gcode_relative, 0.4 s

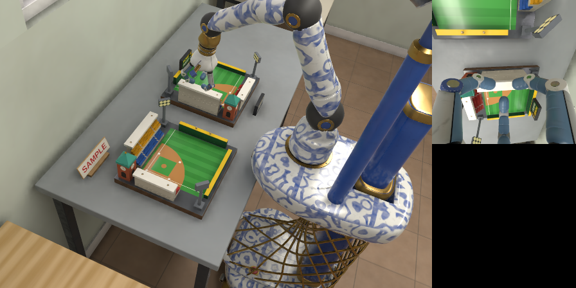R 497 -79 1015, 10 -4 -99, 85 -52 11, 32, tips 0 -24 133, 21 12 133, -21 12 133. Base. Camera 129 961 1934, 17 -65 -74, -92 -37 12

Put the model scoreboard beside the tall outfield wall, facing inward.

G91 G1 X-73.1 Y-70.4 Z-9.3 A-1.6 B-2.7 C12.0 S32.2
